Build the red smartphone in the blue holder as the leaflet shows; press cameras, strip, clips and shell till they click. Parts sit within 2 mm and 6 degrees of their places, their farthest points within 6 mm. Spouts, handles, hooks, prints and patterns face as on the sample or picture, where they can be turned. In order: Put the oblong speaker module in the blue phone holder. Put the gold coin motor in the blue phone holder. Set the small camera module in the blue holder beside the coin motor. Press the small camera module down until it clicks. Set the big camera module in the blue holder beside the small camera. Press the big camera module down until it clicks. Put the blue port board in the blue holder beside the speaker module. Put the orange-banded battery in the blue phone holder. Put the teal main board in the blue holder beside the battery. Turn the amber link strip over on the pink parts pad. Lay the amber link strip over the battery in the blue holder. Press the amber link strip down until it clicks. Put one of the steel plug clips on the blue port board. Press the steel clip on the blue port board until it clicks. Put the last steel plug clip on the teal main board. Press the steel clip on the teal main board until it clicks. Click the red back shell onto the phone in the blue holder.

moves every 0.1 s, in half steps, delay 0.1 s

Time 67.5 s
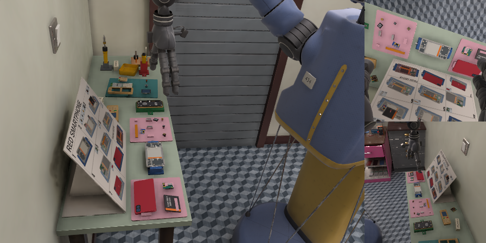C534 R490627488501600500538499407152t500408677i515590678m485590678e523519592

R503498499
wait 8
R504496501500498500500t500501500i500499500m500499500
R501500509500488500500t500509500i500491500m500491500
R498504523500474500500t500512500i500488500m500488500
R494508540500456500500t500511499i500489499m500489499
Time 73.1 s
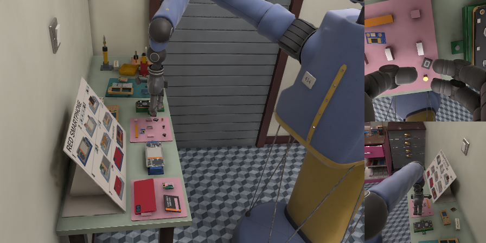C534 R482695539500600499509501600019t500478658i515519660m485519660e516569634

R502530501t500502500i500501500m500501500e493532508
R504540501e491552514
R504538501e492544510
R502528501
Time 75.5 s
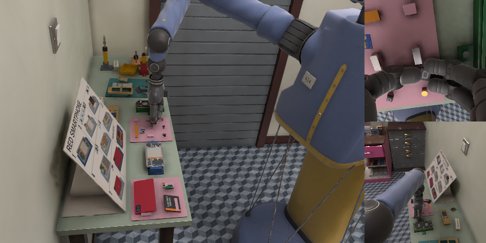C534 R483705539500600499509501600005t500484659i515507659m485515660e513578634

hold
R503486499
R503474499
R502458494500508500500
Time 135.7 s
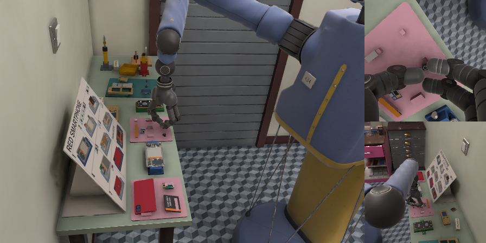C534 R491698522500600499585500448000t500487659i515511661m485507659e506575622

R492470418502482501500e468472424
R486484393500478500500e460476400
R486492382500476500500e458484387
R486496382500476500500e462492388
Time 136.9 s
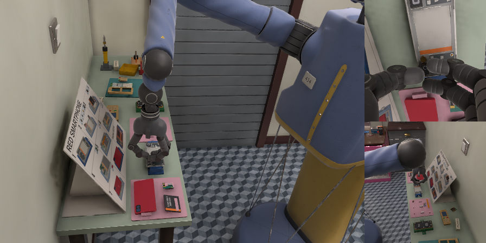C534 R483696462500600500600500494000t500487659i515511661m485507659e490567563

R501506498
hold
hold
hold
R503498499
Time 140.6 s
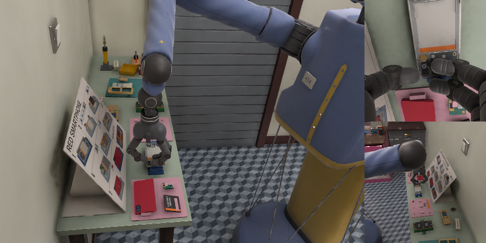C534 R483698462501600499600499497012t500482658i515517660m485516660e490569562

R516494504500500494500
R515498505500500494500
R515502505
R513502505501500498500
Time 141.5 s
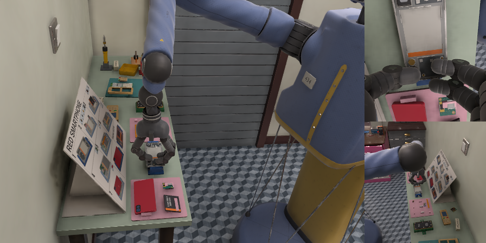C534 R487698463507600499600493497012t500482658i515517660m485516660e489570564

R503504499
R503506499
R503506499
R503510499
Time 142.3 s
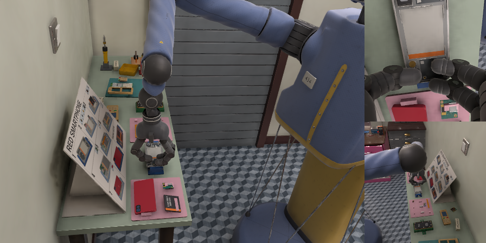C534 R487699464506600499600494497011t500483656i515517660m485516660e489571564

R503498499500500500500t500497505
R504498499t500496506
Rt500496505
hold
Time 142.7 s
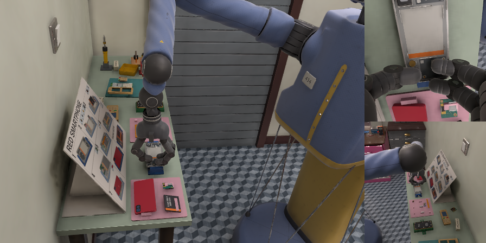C534 R487699464506600499600494497011t500483658i515517660m485516660e489571564

Rt500496504
hold
R503504499501500498500t500495504
R504496499
R504486501
R505478517501502498500
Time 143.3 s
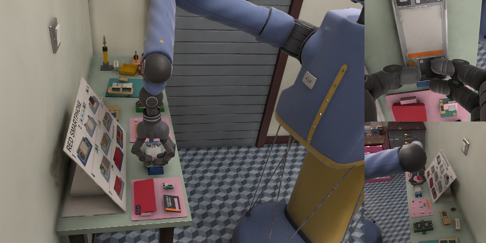C534 R487698464506600499600494497012t500482660i515517660m485516660e489571564

R508474537500508500500t500500499
R511478564501516503500t500503497
R512486583501524503500t500503497e512500583
R513494598501530503500e518504598
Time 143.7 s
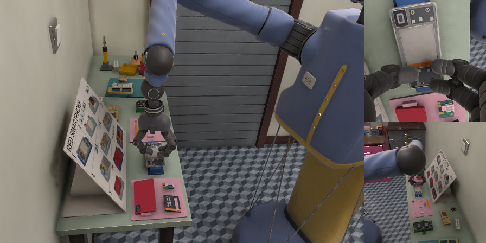C534 R488695469506600499600494492015t500479661i515517660m485516660e491569573

R516498608503532503500t500501499e522506608
R518500609503532503500
R514500601503530503500
R512510583501530503500
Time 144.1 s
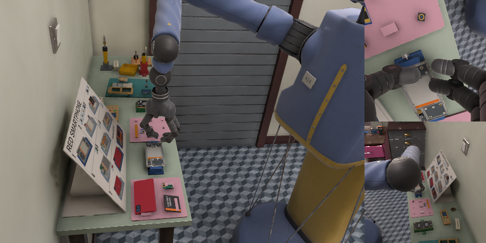C534 R491694494503600499595497468013t500481659i515517660m485516660e496570595

R511522564501530503500
R507528539503524503500e507520532
R503526514503518503500e498516506
R502516501501512503500e497510497
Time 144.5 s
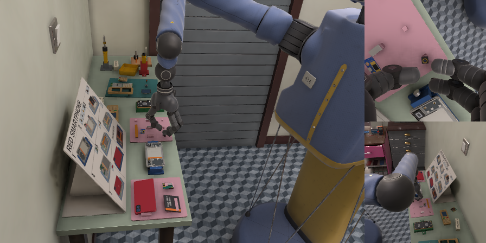C534 R493698509501600499586499449013t500481659i515517660m485516660e499574609

R503506499
R503498499500500500500
hold
hold
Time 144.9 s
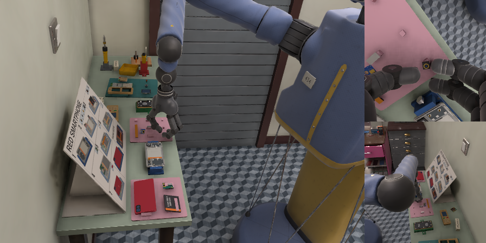C534 R493701509500600499583500444013t500481659i515517660m485516660e499575609

R503500499
R503506497
R503510497
R503510497
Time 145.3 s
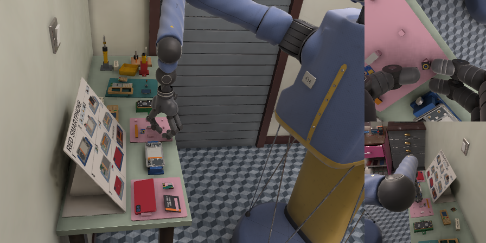C534 R493702509500600500583500445013t500481659i515517660m485516660e499576609

R503506497
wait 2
Rt500501500i500499500m500499500
Rt500505500i500495500m500495500
hold
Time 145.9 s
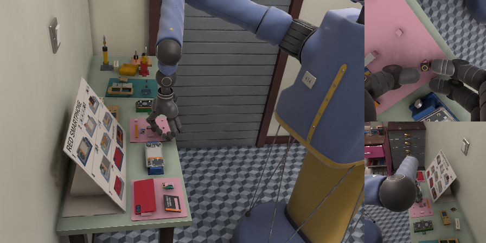C534 R493704508500600500583500445013t500482659i515517660m485516660e498577608

Rt500505500i500495500m500495500
Rt500504500i500495500m500495500
Rt500499500i500499500m500495500
Rt500500498i500498498m500500499
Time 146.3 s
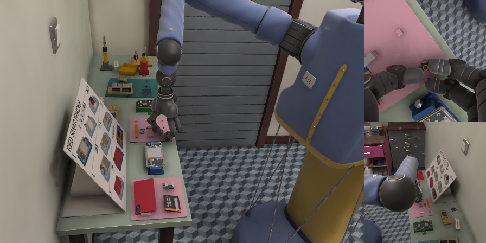C534 R493703508500600500583500445003t500486659i515513661m485510660e498577608

Rt500501498m500501499
Rt500503499i500497499m500500499
hold
Rm500499500
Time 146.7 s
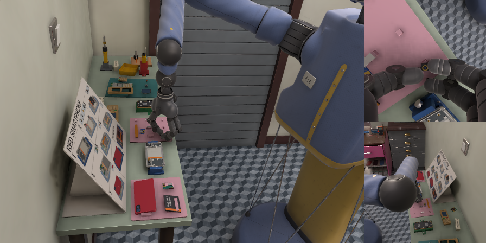C534 R493704508500600500583500445003t500486658i515513660m485509659e498577608

hold
hold
R502488501
R503476499500498500500
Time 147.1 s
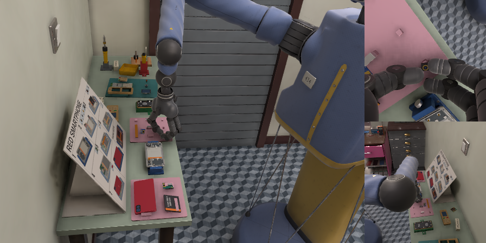C534 R493703508500600500583500445002t500486659i515513661m485508659e498577608

R502460490500496500500
R499454478500492500500
R493460450502486501500e490470458
R487472425502480501500
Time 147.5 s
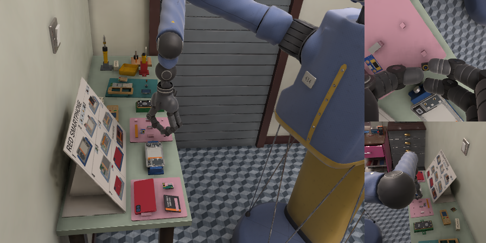C534 R492696505500600499586500449002t500487659i515513661m485508659e499573607

R484486405502476501500
R483494396500474500500
R482496393500474500500e476494397
R481496395500476500500e481490400
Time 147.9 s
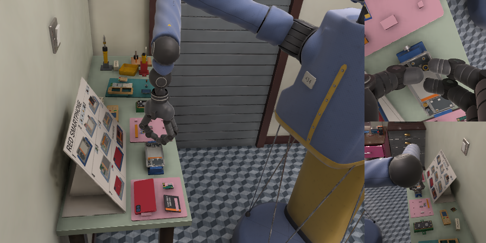C534 R488693485500600500594500465002t500487659i515513661m485508659e494569588

R483498400499476502500e485498407
R486502410497476501500e489502419
R488508428497476501500
R492514446499476502500
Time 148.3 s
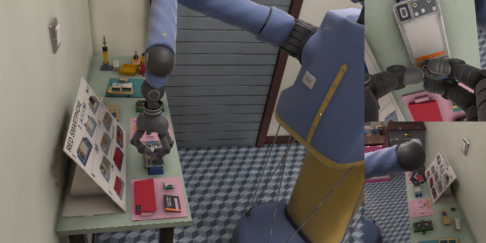C534 R484694464501600500598499482002t500487659i515513661m485508659e490567566

R496518469499482502500
R500518489497490501500
R503512499
R502504501500498500500
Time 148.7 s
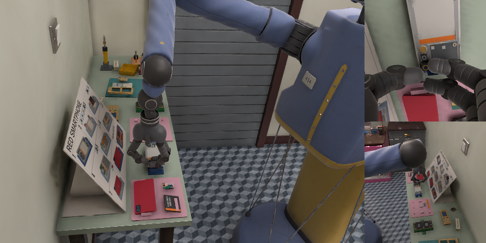C534 R483698459500600500600500494002t500487659i515513661m485508659e489569558

R503498499
hold
hold
R503498499
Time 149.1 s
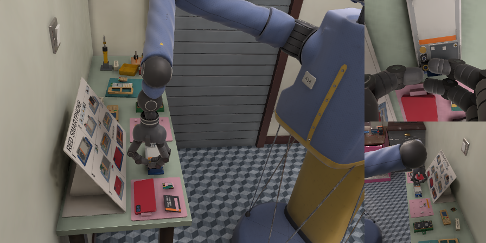C534 R483699458501600500600499494002t500487659i515513661m485508659e489570558

R503500499
hold
R501500498
R501500498
R503502499t500502499i500496497
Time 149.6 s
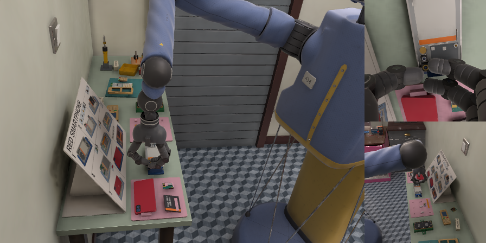C534 R483699458501600500600499494002t500487659i515513661m485508659e489570558

R503502499
R503498499
hold
hold
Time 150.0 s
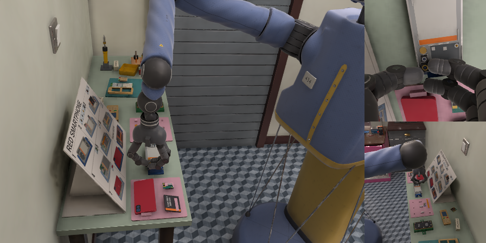C534 R483700458501600500600499494002t500486659i515513660m485508659e489570558

hold
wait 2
R502496501i500497499
Rt500501499i500498499
Rt500499500i500501500
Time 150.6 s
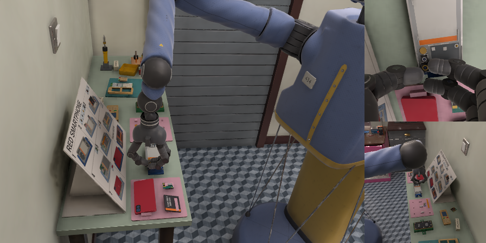C534 R483699459500600500600499494002t500486659i515513660m485508659e489570558

Rt500498500i500502500m500502500
Rt500496500i500503500m500504500
Rt500496500i500504500m500507501
Rm500507501
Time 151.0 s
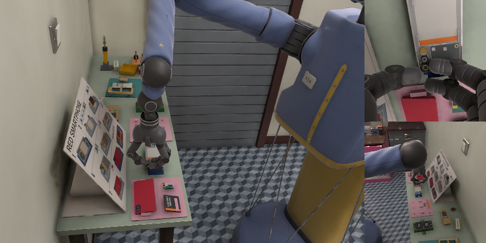C534 R483699459501600500600499494007t500484659i515515660m485511659e489570558

hold
hold
hold
R503496499
R503492499
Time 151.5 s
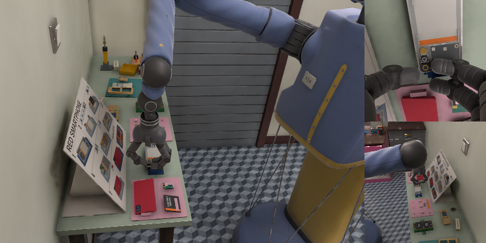C534 R483699459501600500600499494013t500482659i515517660m485517660e489570558

R503488499501500498500
R506486500
R510488502499502496500
R511492504
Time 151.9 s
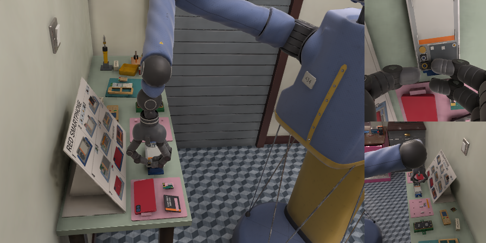C534 R483697459502600500600498494013t500482659i515517660m485517660e489570558

R513494505499500496500
R514496503499498496500
R516498504499500496500
R513500505
